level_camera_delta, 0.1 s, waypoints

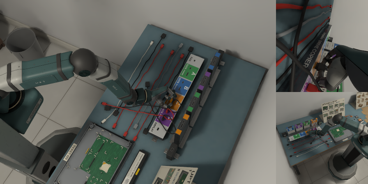R 73 1383 625, 74 52 -44, 54 -7 84, 8, tips 14 30 107, 19 61 108, 6 45 63. Base. Camera 1431, -7 89 45, 100 7 0

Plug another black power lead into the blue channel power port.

R499509500500500500492t505523487i505478486m500500500 B500500500
